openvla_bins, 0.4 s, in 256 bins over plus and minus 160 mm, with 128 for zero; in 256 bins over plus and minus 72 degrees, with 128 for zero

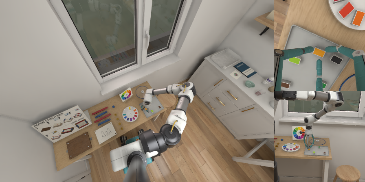R 106 213 1243, 0 46 89, -39 -81 43, 33, tips 0 -23 199, 20 12 199, -20 11 199. Base. Camera 1995, 0 -46 -89

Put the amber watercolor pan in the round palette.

130 129 130 128 126 124 49 128 128 128 128 128 128 128 128 128 128 128 128
